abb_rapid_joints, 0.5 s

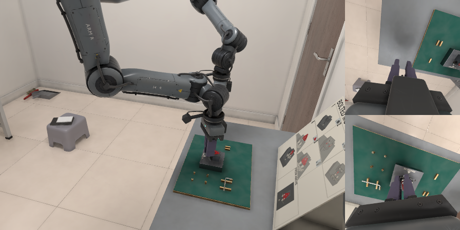R joints -2 -9 -32 79 48 -78 -41, 358 -44 70, 0 0 -100, -42 91 0, 12. L joints 46 41 -85 96 -66 -34 136, 362 202 122, 0 0 -100, 0 -100 0, 20. Torso joints 654. Base. Camera 380 -804 629, -18 85 -49, 97 22 3
T_ROB_R: MoveAbsJ [-2.1,-9.0,-31.5,79.2,48.1,-78.1,-41.0], vmax, fine, tool0;
T_ROB_R: g_MoveTo 12.1;
T_ROB_L: MoveAbsJ [46.0,41.1,-84.9,96.2,-66.2,-34.3,136.1], vmax, fine, tool0;
T_ROB_L: g_MoveTo 19.7;
Set_torso [653.7];
Set_base [0.0,0.0,0.0];

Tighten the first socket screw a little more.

T_ROB_R: MoveAbsJ [-1.3,-2.1,-32.0,82.4,18.8,-81.9,-68.3], vmax, fine, tool0;
